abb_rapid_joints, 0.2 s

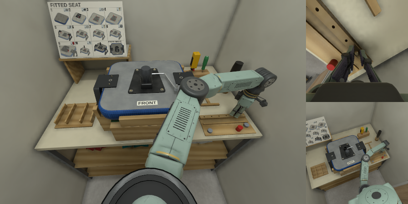R joints 21 92 95 58 86 86 51, 648 -512 759, 0 0 -100, 76 -65 0, 16. Torso joints 600. Base. Head -4 47. Camera 236 -6 1329, 68 -5 -73, -7 -100 0
MoveAbsJ [21.3,91.6,95.2,58.5,86.1,86.2,50.9], vmax, fine, tool0;
g_MoveTo 15.8;
Set_torso [599.6];
Set_base [0.0,0.0,0.0];
Set_head [-4.0,47.0];

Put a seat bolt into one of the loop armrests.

g_MoveTo 7.3;
Set_base [0.1,-0.1,0.0];
